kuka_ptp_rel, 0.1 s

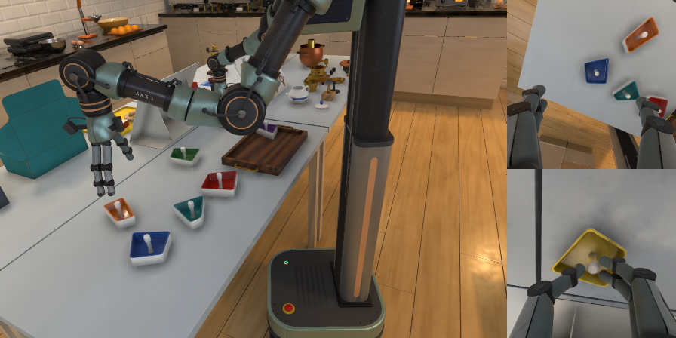R joints 15 35 44 37 -68 -107, 415 -563 65, 0 0 -100, 17 99 0, 18, tips 0 -17 145, 12 18 146, -12 18 146. L joints 26 12 88 12 -114 89, 538 311 285, 0 0 -100, 0 -100 0, 126, tips 0 75 145, 12 -74 147, -12 -74 147. Torso joints 890. Base. Camera 167 969 686, 7 -85 -53, -100 -4 -7

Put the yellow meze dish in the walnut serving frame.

R: PTP_REL {A1 0.21, A2 -0.06, A3 -0.54, A4 -0.02, A5 0.27, A6 -0.27}
R: GRIP(10.0)
R: SET_thumb({thumb_x 0.0, thumb_y 2.0, thumb_z 0.1})
R: SET_index({index_x 0.0, index_y 1.7, index_z 0.0})
R: SET_middle({middle_x 0.0, middle_y 1.7, middle_z 0.0})
